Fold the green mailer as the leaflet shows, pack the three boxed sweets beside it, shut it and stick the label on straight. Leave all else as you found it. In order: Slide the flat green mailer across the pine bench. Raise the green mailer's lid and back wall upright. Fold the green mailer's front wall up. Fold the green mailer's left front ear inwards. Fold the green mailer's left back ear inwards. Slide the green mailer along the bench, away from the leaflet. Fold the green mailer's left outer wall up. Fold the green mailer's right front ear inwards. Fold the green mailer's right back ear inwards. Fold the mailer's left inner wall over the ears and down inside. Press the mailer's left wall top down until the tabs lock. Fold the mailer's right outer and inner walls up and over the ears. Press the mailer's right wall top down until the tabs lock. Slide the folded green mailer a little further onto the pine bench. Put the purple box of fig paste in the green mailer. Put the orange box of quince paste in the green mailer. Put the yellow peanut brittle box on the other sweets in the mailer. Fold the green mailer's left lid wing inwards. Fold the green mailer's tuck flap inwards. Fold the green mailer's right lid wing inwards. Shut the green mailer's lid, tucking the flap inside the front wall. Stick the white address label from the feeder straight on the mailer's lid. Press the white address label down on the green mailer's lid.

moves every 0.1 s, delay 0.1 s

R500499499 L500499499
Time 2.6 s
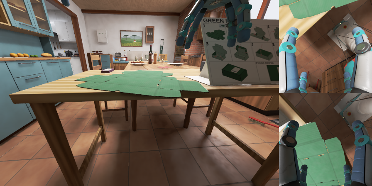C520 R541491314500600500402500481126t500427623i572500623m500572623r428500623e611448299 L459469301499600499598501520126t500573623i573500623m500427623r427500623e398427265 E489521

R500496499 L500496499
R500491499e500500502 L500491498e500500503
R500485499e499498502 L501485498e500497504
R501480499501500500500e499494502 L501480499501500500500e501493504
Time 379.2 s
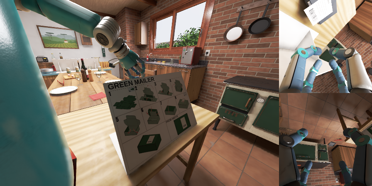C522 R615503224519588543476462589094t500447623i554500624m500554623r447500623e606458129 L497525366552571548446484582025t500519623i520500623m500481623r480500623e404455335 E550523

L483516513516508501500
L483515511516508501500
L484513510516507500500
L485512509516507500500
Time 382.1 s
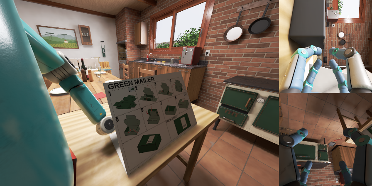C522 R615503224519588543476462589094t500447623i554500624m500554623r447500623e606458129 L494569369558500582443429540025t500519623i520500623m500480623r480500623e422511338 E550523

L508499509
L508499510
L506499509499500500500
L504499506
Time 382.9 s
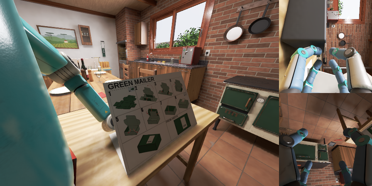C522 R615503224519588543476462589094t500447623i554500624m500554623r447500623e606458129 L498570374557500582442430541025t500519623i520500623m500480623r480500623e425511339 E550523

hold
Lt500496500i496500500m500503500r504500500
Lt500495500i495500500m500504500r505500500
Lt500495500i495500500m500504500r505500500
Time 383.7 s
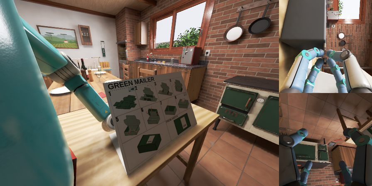C522 R615503224519588543476462589094t500447623i554500624m500554623r447500623e606458129 L498570374557500582442430541012t500511623i513500623m500486623r487500623e425511339 E550523

Lt500495500i494500500m500505500r506500500
Lt500495500i494500500m500505500r506500500
Lt500500499i494500500m500505500r506500500
Lt500500499i498500499m500505500r506500499
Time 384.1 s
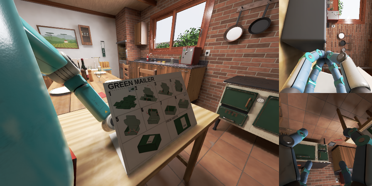C522 R615503224519588543476462589094t500447623i554500624m500554623r447500623e606458129 L498570374557500582442430541004t500508624i509500625m500490624r492500625e425511339 E550523

Lt500495497i493500496m500505497r507500496
Lt500488494i485500490m500512492r515500490
Lt500485493i480500487m500516489r519500487
L500497499t500487493i481500488r518500488
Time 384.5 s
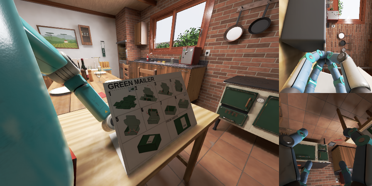C522 R615503224519588543476462589094t500447623i554500624m500554623r447500623e606458129 L498570374557500582442430540000t500506623i507500624m500493623r494500624e425511339 E550523

L496485494i482500489e496489504
L493471490e490479506
L489466486t500486491i480500487m500517489r520500486e485476505
L488465488t500488492i483500489m500514491r518500488
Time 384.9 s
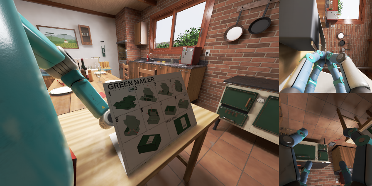C522 R615503224519588543476462589094t500447623i554500624m500554623r447500623e606458129 L496562371557500582442430541000t500506623i506500624m500493622r494500624e423507340 E550523

L484468493
L480469498t500488493
L477470499
L476471499
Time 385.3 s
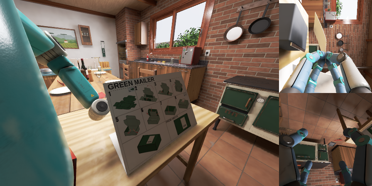C522 R615503224519588543476462589094t500447623i554500624m500554623r447500623e606458129 L487547369557500582442430541000t500506623i506500623m500493622r494500624e412491341 E550523

L476471500
L478473500i483500490
L487483500
L496494500
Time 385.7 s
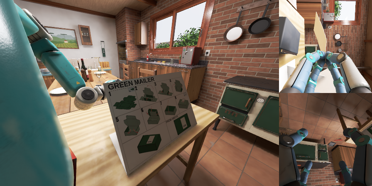C522 R615503224519588543476461589094t500447623i554500624m500554623r447500623e606458129 L479536368557500582442430541000t500506623i506500624m500493622r494500624e405480339 E550523

hold
L500499500
B499500501
B496500505
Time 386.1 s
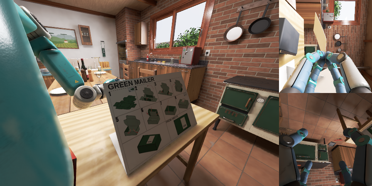C522 R615503224519588543476462589094t500447623i554500624m500554623r447500623e606458129 L479536369557500582442430541000t500506623i506500624m500493622r494500624e405479339 E550523

R499498499 B489500514
B481500523
Lt500487492m500513492 B473500530
R498498499 B465501539
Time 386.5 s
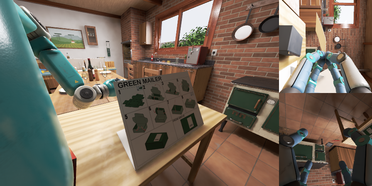C522 R615503224519588543476462589094t500447623i554500624m500554623r447500623e605458128 L479536368557500582442430541000t500506623i506500624m500493622r494500624e407479340 E550523

L498499499 B459502548
R499499500 L498499500 B452502561
B447501573
R498498499 L498498499i484501490r519500487 B442502582
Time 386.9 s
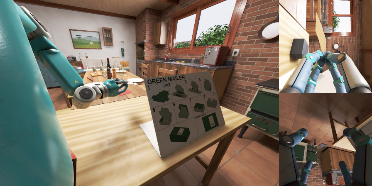C522 R615503224519588543476462589094t500447623i554500624m500554623r447500623e606458129 L479536369557500582442430541000t500506623i506500624m500493622r494500624e405479339 E550523

B438502591
R500499500 L499498499 B435501601
R500499500 B434500607
L499498499 B433500610
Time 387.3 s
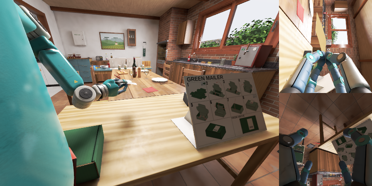C522 R615503224519588543476462589094t500447623i554500624m500554623r447500623e606458128 L478536369557500582442430541000t500506623i506500624m500493622r494500624e411479343 E550523

L500499500500499500500 B433500611
R500499500500499500500 B435501609
B437501606
B440501605
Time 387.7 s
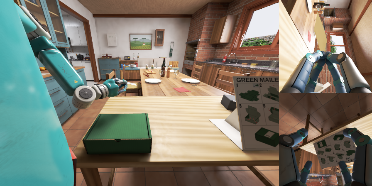C522 R615503225518588543475462589094t500447623i554500624m500554623r447500623e607458129 L478536369556500583441430540000t500506623i506500624m500493622r494500624e411479343 E550523

Lt500486491i483501490r520501486 B444500601
R500499499 Lt500487492i484501491m500512493r519501487 B448501593
Li484501491r518500489 B453502586
L502499500i484501491 B459502579
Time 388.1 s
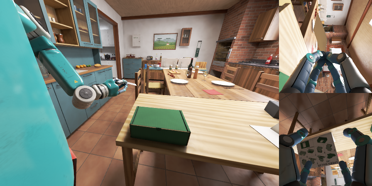C522 R615503224518588543475462589094t500447623i554500624m500554623r447500623e606458130 L478536369556500583441430540000t500506623i507500624m500493622r494500624e405479339 E550523

B466502571
Lt500486491i483501489m500513492r519500487 B473502560
R502499499500501500500 L502499500t500486492i484501490m500512493r518500488 B480503548
Li484501490 B488503533
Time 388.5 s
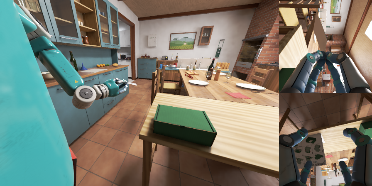C522 R615503224519588543476462589094t500447623i554500624m500554623r447500623e606458129 L478536369556500583441430540000t500506623i506500624m500493622r494500624e405480339 E550523

R501500499 L502499501500501500500i484501491
Li484501490
R500499499 L502499500i484501490
Li484501490
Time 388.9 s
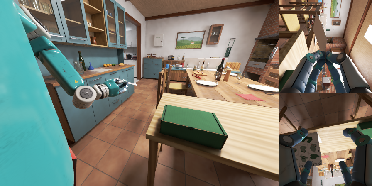C522 R615503224519588543476462589094t500447623i554500624m500554623r447500623e605458128 L479536369557500582442430541000t500506623i506500624m500493622r494500624e405479338 E550523

Li484501490
R500499500
hold
hold
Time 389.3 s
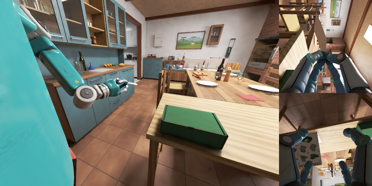C522 R615503224519588543476462589094t500447623i554500624m500554623r447500623e605458129 L479536369557500582442430541000t500506623i506500624m500493622r494500624e405479339 E550523

hold
B501500501
B506500510
Lt500486491i484501491 B513500524
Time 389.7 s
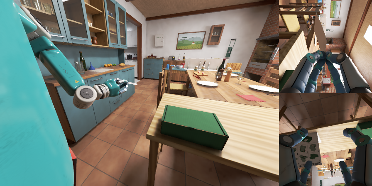C522 R615503224519588543476462589094t500447623i554500624m500554623r447500623e605458128 L479536369557500582441430540000t500506623i506500624m500493622r494500624e406480339 E550523

B522501536
R501499502 L500500501 B530502546
L500500501 B535501552
B538502557
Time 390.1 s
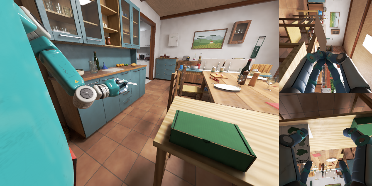C522 R615503224519588543476462589094t500447623i554500624m500554623r447500623e606458129 L479536369557500582442430541000t500506623i507500624m500493623r494500624e405479339 E550523

R499499500 L499498499 B538503558
B535505549
B529505535
R500498497 L500498499 B521507518
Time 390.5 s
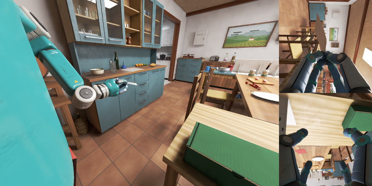C522 R615503224519588543476462589094t500447623i554500624m500554623r447500623e602458125 L479536368557500582442430541000t500506623i507500624m500493623r494500624e406479339 E550523

R499498496 L501498499 B511508499
hold
Li484501491m501511494
Li484501491
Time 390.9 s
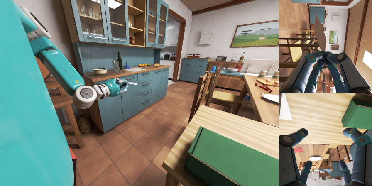C522 R615503224519588543476462589094t500447623i554500624m500554623r447500623e606458129 L479536369557500582442430541000t500506623i507500624m500493623r494500624e405480338 E550523

Lt500485491i484501491
Li484501490
hold
hold
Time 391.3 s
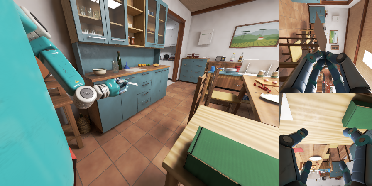C522 R615503224519588543476462589094t500447623i554500624m500554623r447500623e606458129 L479536369557500582442430541000t500506623i506500624m500493623r494500624e405480339 E550523

B500500500 E492503
E469508
E436517
E404525
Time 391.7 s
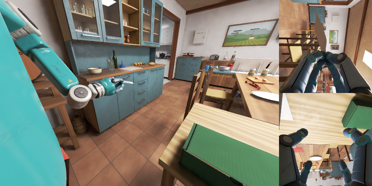C524 R614502237514588545466462586094t500447623i554500624m500554623r447500623e616457141 L463536365547500588437430534000t500506623i506500624m500493623r494500624e393479327 E543524

E382531
E375532
E386530
Lt500486491i485500490r517500488 E412523
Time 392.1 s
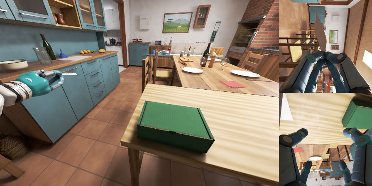C530 R598499287493588546432462562094t500447623i554500624m500554623r447500623e641454201 L406533336504500600429430503000t500506623i506500624m500493623r494500624e359476271 E517531

Lt500487491i486500490m500511494r516500488 E448514
Lt500486490i486500491r516500489
hold
Lm500510494
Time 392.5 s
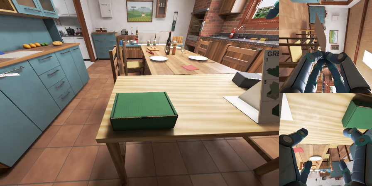C534 R581498308482588543419462545094t500447623i554500624m500554623r447500623e643453236 L383531311480500598430430486000t500506623i507500623m500493623r494500623e353475237 E504535

Lt500487491i487500492r515500490
hold
Lt500487490
R497500501500499499500t500505500i497500500m500495500r505500500 L505500499500502500500
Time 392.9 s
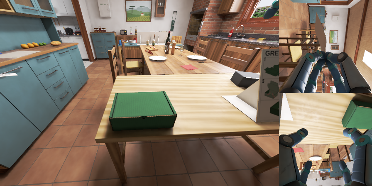C534 R581498309482588543419462544094t500447623i554500624m500554623r447500623e643453236 L382531310480500598430430486000t500506622i507500623m500493622r494500623e353474236 E503535

R486506506500493497500t500512500i490500500m500488500r512500500 L522502499498507499500r516500490
R475511512500487494500m500488500r512500500 L539505500497513498500t500486491i486500492
R470514514499484493500t500508500i489500500m500494500r505500500 L547505501497515498500
R469514514499484493500t500504500i496500500m500495500r505500500 L547505500496514498500r517500490
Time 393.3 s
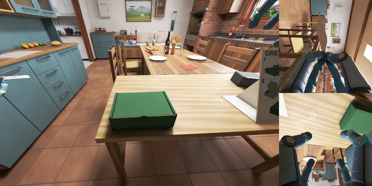C534 R572502313481590539410468530072t500458623i544500624m500543623r457500623e640458249 L397533310496504600428431500000t500506622i507500623m500493622r494500623e354478238 E503535

R470513513500485493500i495500500 L548505499496514498500
R469512513500485493500t500503499i495500499m500494499r507500499 L548505500497514498500i485500492e506515514
R469513513500484492500t500508499i487500498m500487498r513500498 L548504501497513498500t500485491m501511494r518500489e508515518
R470514514500484492500t500501500i499500500m500499500r500500501 L547504501497513499500
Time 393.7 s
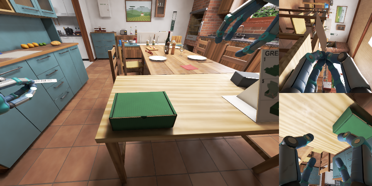C534 R560508318483592535403478511065t500461623i539500623m500539623r462500623e633463262 L416536311514508599427433516000t500506622i507500623m500493622r494500623e355483242 E503535

R470514513500485493500t500498500r497500500 L547504500497512499500
R470513513500485493500m500506501r494500501 L548503500498512498500
R469513513499485493500t500498500i503500500 L548504500497512498500
R469513514500485493500 L548504501497511499500e516517523
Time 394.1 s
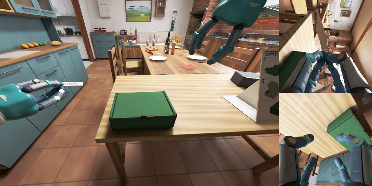C534 R546515324485594531401489487065t500461623i539500623m500539623r461500623e621468275 L438538311532512594430436532000t500506622i507500624m500493623r494500623e360491249 E503535

R470513513500484493500 L547504501497511499500e519516524
R470513513500484493500 L548503500498511498500e521517523
R469513513500485493500 L548503500498510498500
R469513513500485493500 L548503500497510499500
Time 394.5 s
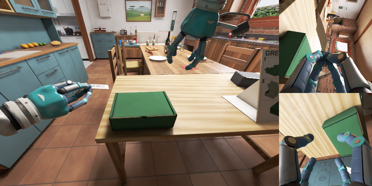C534 R533521330489596527407499464066t500460623i540500623m500540623r461500623e606470285 L460540312547514587435439545000t500506622i507500624m500493623r494500623e368499259 E503535

R470514513499485493500 L548503501497510499500
R470513513500485493500 L548503501498510499500e529512523
R469513512500484493500 L548503500498510499500e531510523
R469513513500484493500 L547502500498509499500e532509521
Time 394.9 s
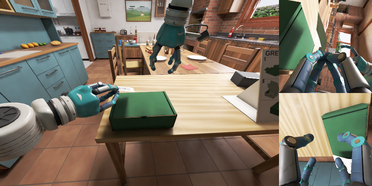C534 R519528336494597524418509443066t500460623i540500623m500540623r461500623e590472291 L481542313560516578441442557000t500506622i507500624m500493623r494500623e380507269 E503535

R470514513500485494500 L548502501497509499500e533508520
R473512511500486494500 L544502501498508499500e531507517
R484506506500492496500 L525501500499505499500i484500490m501512493r519500488
L507499498t500485491i485500491m501511494r518500489
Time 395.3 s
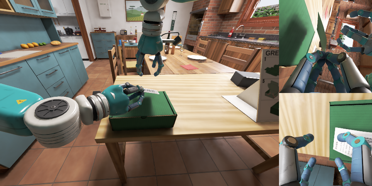C534 R507534342498598522434515427066t500460623i540500623m500540623r461500623e572474294 L501544313569517570448445565000t500506622i507500624m500493623r494500623e394510278 E503535

Lm501511494
L500498499m501511494
hold
hold
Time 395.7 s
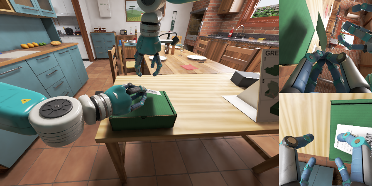C534 R507534342499597522434516427066t500460623i540500623m500540623r461500623e570474294 L501544313570517569448445566000t500506623i507500624m500493623r494500624e396510279 E503535

hold
R500498499 L499498500
R499498499
hold
L500499499
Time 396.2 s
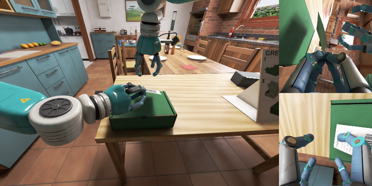C534 R507534342499597522434516427066t500460623i540500623m500540623r461500623e570474294 L501544313570517569448445566000t500506623i507500624m500493623r494500624e395510279 E503535

hold
L500502499499499498500
L500506500498497494500
L500508501498496491500
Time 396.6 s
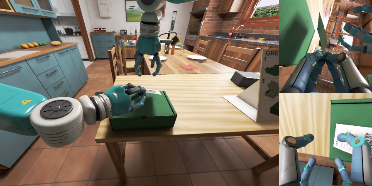C534 R507534342499597522434516427066t500460623i540500623m500540623r461500623e570474294 L501545314569516570446447566000t500506623i507500624m500493623r494500624e395511278 E503535

L500508501498496490500m501511494
L500506501498497492500m501511494
Lm501511494
L500499499m501511494
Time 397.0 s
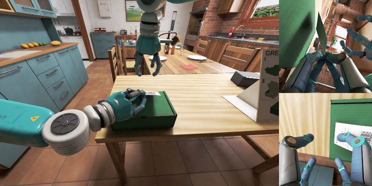C534 R507534342499597522434516427066t500460623i540500623m500540623r461500623e570474294 L501548314568510573437457564000t500506623i507500624m500493623r494500624e397519273 E503535

Lm501511494
L499499499m501511494
Lm501511494
L499500499m501511494
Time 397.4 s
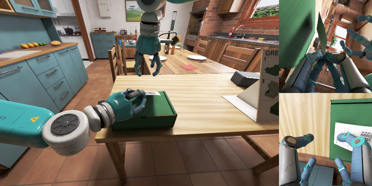C534 R507534342499597522434516427066t500460623i540500623m500540623r461500623e570474294 L501548314567510573437457564000t500506623i507500624m500493623r494500624e397519273 E503535

L498504500499499498500m501511494
L497508500497498496500m501511494
L498508499495499497500m501511494
L500506498492500500500m501511494
